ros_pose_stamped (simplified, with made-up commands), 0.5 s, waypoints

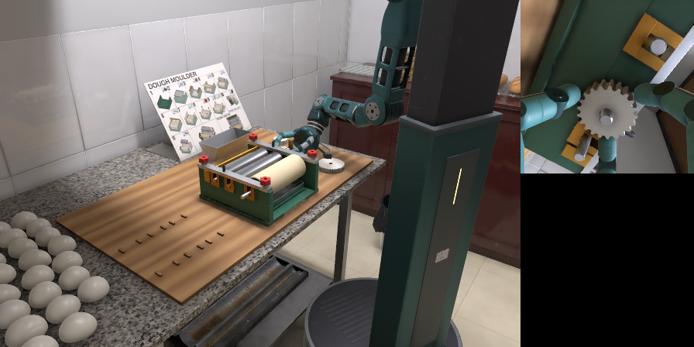R 278 225 97, -39 91 -14, -5 13 99, 57, tips 0 -37 152, 32 18 152, -32 19 152. Base. Camera -788 871 644, 80 -41 -44, -46 -89 -1
pose: {position: {x: 0.2776, y: 0.2249, z: 0.0967}, orientation: {x: 0.152, y: -0.739, z: -0.643, w: 0.132}}
gripper: {position: 0.0572}
thumb: {thumb_x: 0.0000, thumb_y: -0.0367, thumb_z: 0.1522}
index: {index_x: 0.0319, index_y: 0.0184, index_z: 0.1523}
middle: {middle_x: -0.0322, middle_y: 0.0186, middle_z: 0.1524}
base: {forward: 0.0000, left: 0.0000, turn_left: 0.000}

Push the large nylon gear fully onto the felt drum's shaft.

pose: {position: {x: 0.2897, y: 0.1966, z: 0.0972}, orientation: {x: 0.152, y: -0.738, z: -0.643, w: 0.132}}
gripper: {position: 0.0586}
thumb: {thumb_x: 0.0000, thumb_y: -0.0379, thumb_z: 0.1522}
index: {index_x: 0.0322, index_y: 0.0184, index_z: 0.1523}
middle: {middle_x: -0.0323, middle_y: 0.0189, middle_z: 0.1523}
